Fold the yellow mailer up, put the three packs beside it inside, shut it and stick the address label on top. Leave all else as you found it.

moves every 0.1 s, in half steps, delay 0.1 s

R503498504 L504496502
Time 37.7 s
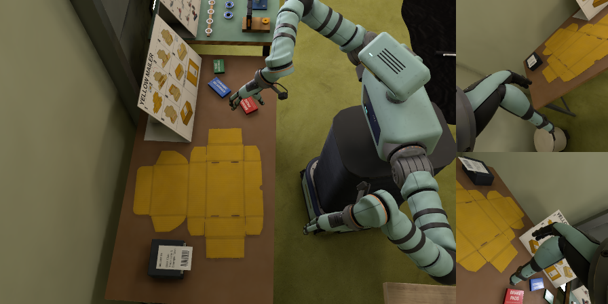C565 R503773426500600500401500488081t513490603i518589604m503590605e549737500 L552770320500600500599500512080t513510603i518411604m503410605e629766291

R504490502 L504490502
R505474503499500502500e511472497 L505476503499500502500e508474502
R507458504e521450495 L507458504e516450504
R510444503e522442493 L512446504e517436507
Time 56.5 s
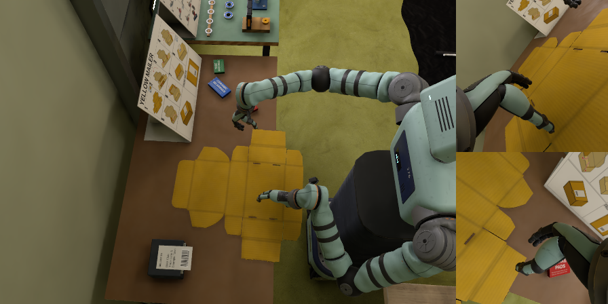C565 R502821431551584480421554528046t513509605i518565605m504568605e569784456 L526825362484599503596516475080t513510603i518411604m504411605e580817292

R484496499487528489500t500502500i500503500 L536518592505496516500e506510562
R488498499484530497500i500502500 L533524590505496516500e503504558
R490498501484530499500 L528538570505496512500e506502540
R492498498482530499500 L521550547502498508500e505502522
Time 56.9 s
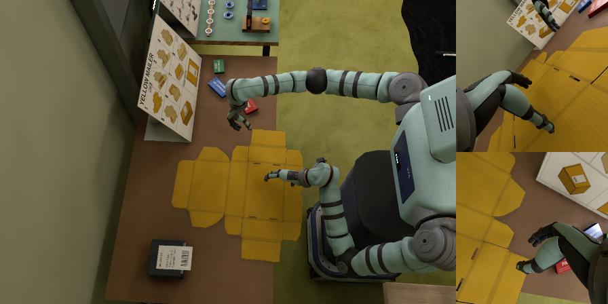C565 R499821430549577459432563538045t513510605i518568605m504568605e566781454 L532832381473596505594527480080t513510603i518411604m504411605e582818305

R492498496482532499500 L509548521e502502504
R490500497484532499500 L502536504502500502500e500500494
R490502497484530499500 L502518496
R492502496482530499500
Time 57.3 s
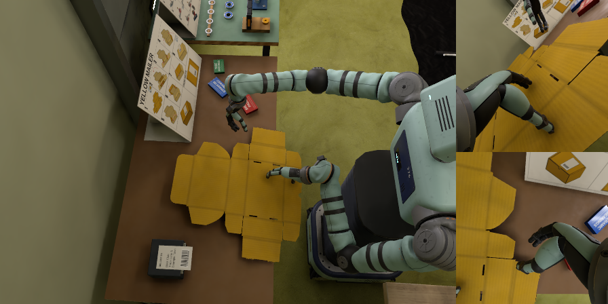C565 R496821429537570439443569544045t513510605i518568605m504568605e567782454 L533840384471596506594529480080t512511603i518411604m504411605e583819305

R492502496482532499500 L502498498
R494502496482532497500
R494502496482530497500
R494502496482530499500 Lt501500500
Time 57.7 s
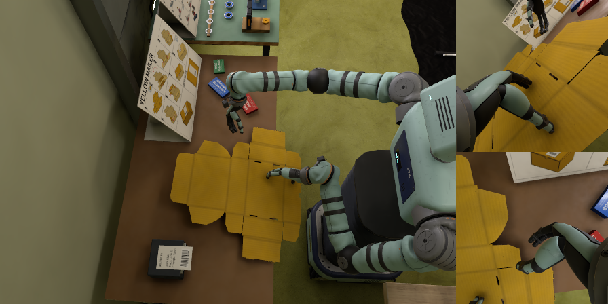C565 R493822428522559422455577546045t513510605i518568605m504568605e569785455 L533840384471596506594529480080t513511603i518411604m504411605e583819305

R496504496482532499500
R496504494482532499500
R498504494484530497500
R498504494484530497500
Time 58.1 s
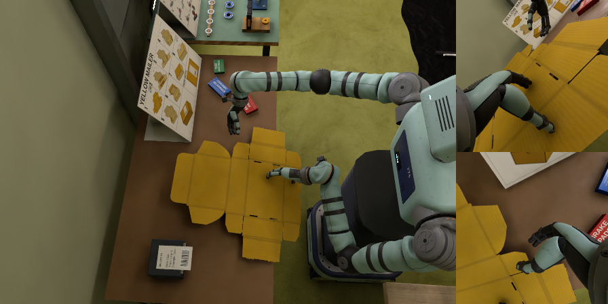C565 R491824427502547412468584544045t513510605i518568605m504568605e573789457 L533840384471596506594529480080t513511603i518411604m504411605e583819305

R492510492482526499500
R489520487482520499500
R493532480486512499500
R497538480492504500500
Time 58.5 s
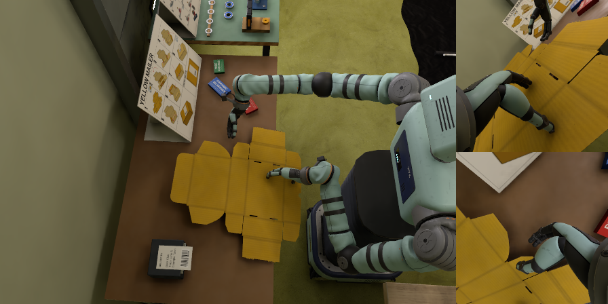C565 R488828425489536407475589537045t513510605i518568605m504568605e574793455 L533840384471596506594529480080t513511603i518411604m504411605e583819305

R501522486496500500500
R504504494
hold
hold
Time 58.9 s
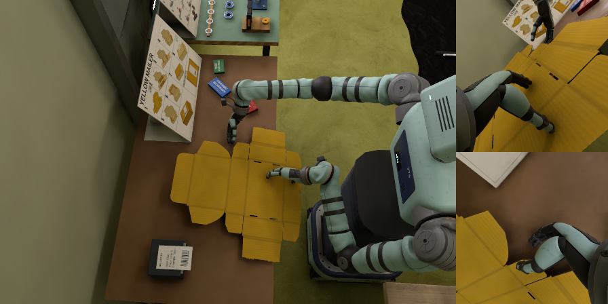C565 R488832423489534407475590536045t513510605i518568605m504567605e574795454 L533840384471596506594529480080t513511603i518411604m504411605e583819305

hold
Rm499502500
hold
L500498498
hold
Rm499503501
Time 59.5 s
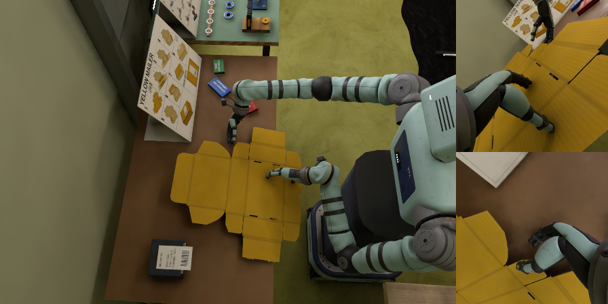C565 R488832423489534407475590536045t513510605i518568605m503567605e574795454 L533840384471596506594529480080t513511603i518411604m504411605e583819305

hold
Lt500499500
R502498498
hold
Rm500503500 Lt500498500
hold
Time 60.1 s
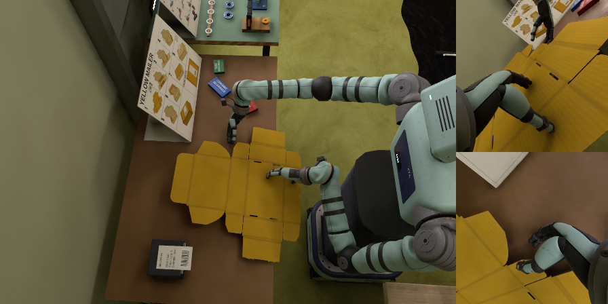C565 R488832423489534407475590536045t513510605i518568605m503567606e574794454 L533840384471596506594529480080t513511603i518411604m504411605e583819305

R501498486498498500500 Lt500497500
R498496464496498500500 Lt500497500
R495496450494498500500m500503500
R495496446492498500500 Lt500497501
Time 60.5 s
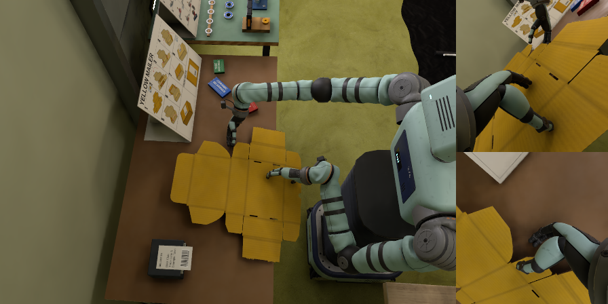C565 R487831417490532406475591533045t513510605i518568605m503568605e573795451 L533840384471596506594529480080t513508603i518411604m504411605e583819305

R495494446490498501500
R495492446490496501500
R495492450490494501500 Lt500498500
R495492456490496501500m500500499
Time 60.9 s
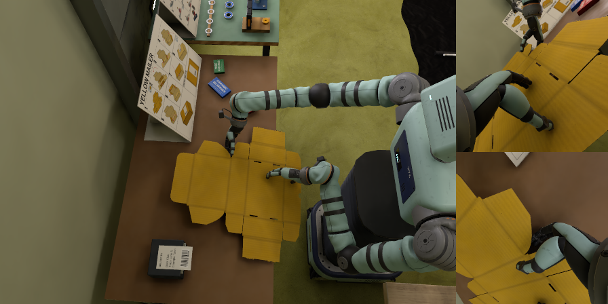C565 R486830406493525403474593526046t513510605i518568605m503570605e570795445 L533840384471596506594529480080t513507603i518411604m504411605e583819305

R498492468492496500500m500498500 L498492498498500492500
R501492486494496502500 L492480496495500478500
R504492496496498502500 L490472495494500470500t500500501
R504492500496498502500 L490470495494500468500t500503500
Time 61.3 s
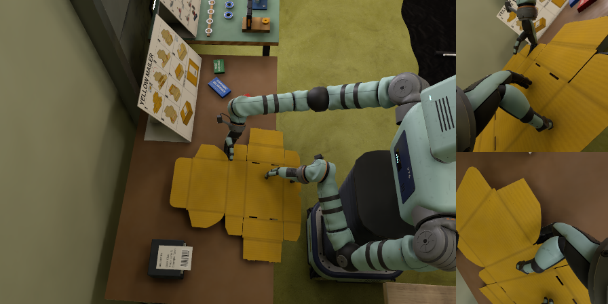C565 R485829401495520402472594520046t513510605i518568605m503569605e569795443 L532837384486599503597515480080t513506603i518411604m504411605e582818309

R504492500494498502500 L492482494492500470500t500504500e484486529
R504492498494498502500 L494502496494500472500e473480516
R502494498496496502500 L496516498497500480500t500502500e476482505
R502494498496496502500 L500520498497500490500e488492497
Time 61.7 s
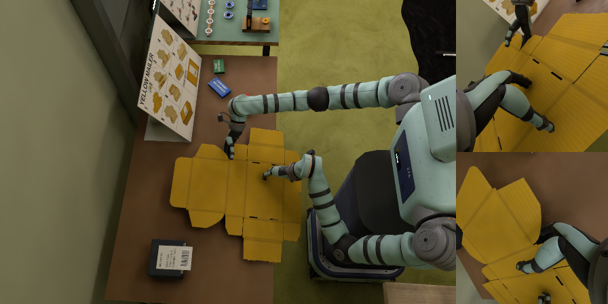C565 R485829402497516401470594516046t513510605i518569605m503569605e569795443 L531837383506600499598494479080t513511603i518411604m503410605e578815313

R504492498496498502500 L502518496
Ri500497500
Rm500497499
R500496498i500496500m500496499
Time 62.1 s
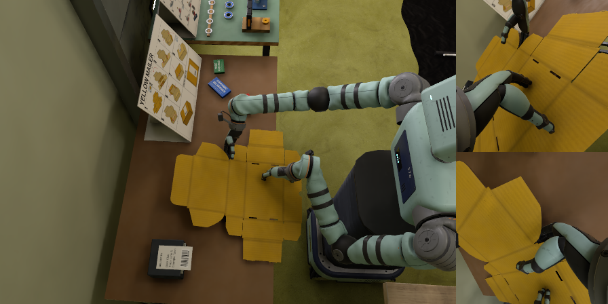C565 R486828402498514401469594514048t513511605i518571605m503571605e569795443 L531838383505600498598495479080t513511603i518411604m504409604e578815312

Ri500495500 L502512496500500496500m500502502
Rm500496499
Ri500495500 Lm500502503
R506488500498500508500m500495500
R518474499495498520500i501495500 L500514498
